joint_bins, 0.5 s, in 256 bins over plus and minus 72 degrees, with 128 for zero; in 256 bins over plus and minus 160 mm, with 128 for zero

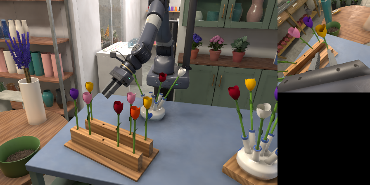R joints 7 48 74 -61 34 88, 685 -190 184, 50 -55 -67, -76 -65 -2, 28. Torso joints 594. Base. Camera 1380 83 516, -90 -18 -41, -20 98 2

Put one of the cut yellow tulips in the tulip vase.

132 131 125 127 125 126 64 128 128 128 128
